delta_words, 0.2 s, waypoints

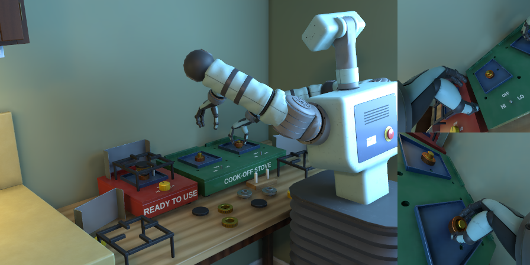R 149 616 1922, -4 100 -1, -94 -3 34, 33, tips 13 14 104, 21 60 106, 6 60 105. L 17 461 1656, 0 100 1, 76 0 -65, 53, tips 13 -7 105, 20 -72 105, 5 -72 105. Base. Camera 724, -1 28 96, 100 4 0

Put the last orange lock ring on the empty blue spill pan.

R down 3 tipaway 0 close 14t502520496i499490498m500491497 L left 1 near 1 tipaway 0 open 1t500500500i500499500m500500500 B500500500
